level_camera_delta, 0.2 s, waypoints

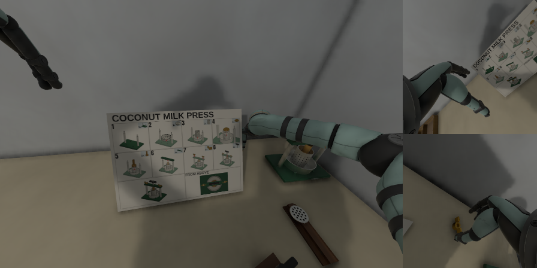R 221 404 516, 0 100 0, 10 0 100, 39, tips 13 4 105, 13 74 106, 5 37 63. L -201 60 150, 0 100 0, 20 0 -98, 81, tips 13 10 103, 18 -89 104, 3 -90 105. Base. Camera 451, 3 57 82, 100 -6 0

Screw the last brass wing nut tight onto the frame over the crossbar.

R500500500500500500499t500501500i500499500m500500500 L500500500 B500500500
